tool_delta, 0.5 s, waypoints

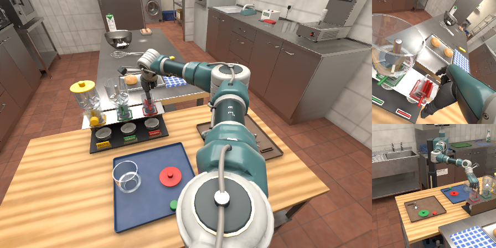R -182 455 703, -3 100 -4, -32 2 95, 70, tips 15 -11 123, 15 104 124, 6 44 69, -10 41 60, -22 40 55. Base. Head -71 42. Camera 674, 0 67 74, 100 0 0

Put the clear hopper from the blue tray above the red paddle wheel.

R544410469501501519502t500499499i500502499m500499505r500499505l501500503 B500500500 E500500
